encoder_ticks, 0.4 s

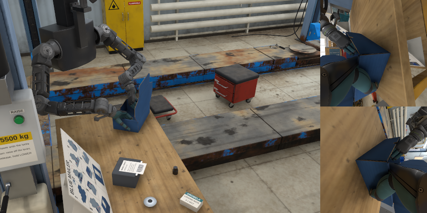R joints 31 38 -38 94 72 -56 -104, 605 -157 844, 71 10 -69, -33 92 -21, 6, tips 17 39 123, 21 61 125, 4 60 124, -12 59 121. L joints 39 33 -67 113 12 -67 -17, 524 62 844, 61 38 -69, -32 92 23, 7, tips 17 -39 123, 21 -61 125, 5 -61 124, -12 -57 121. Torso joints 335. Base. Camera 1614 -1296 1879, -49 71 -51, 82 57 1
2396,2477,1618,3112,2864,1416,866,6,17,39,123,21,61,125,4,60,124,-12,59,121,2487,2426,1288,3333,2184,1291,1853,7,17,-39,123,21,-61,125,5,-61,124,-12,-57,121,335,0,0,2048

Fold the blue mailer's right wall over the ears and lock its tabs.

2402,2483,1634,3076,2889,1420,833,0,19,60,114,20,46,120,4,54,122,-12,57,121,2510,2390,1281,3274,2198,1327,1820,0,18,-61,113,20,-47,120,5,-57,123,-12,-55,120,335,0,0,2048
